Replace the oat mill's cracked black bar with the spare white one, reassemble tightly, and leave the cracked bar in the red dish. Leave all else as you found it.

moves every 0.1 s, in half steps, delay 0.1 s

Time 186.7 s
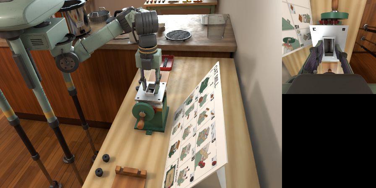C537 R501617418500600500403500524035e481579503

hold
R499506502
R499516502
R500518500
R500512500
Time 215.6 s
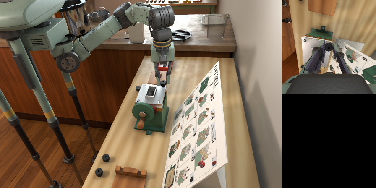C537 R514618429500600500600500494023e478575509

R500500500500598500500
R500500500500616500500
R500500500500616500500e513528498
R500500500500618500500
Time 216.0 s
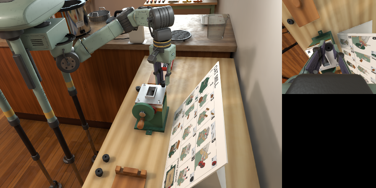C537 R514618429500600500566500425023e481582509

R499500502500616500500e511524497
R499500502500616500500
R499500502500616500500e501502503
R501500503500618500500e497492501
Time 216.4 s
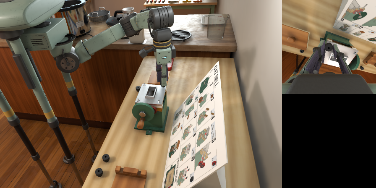C537 R514618428500600500486500401023e483586508

R501500503500616500500
R501500503500614500500e499498502
R501500503500618500500e498496504
R501500503500614500500e502504501
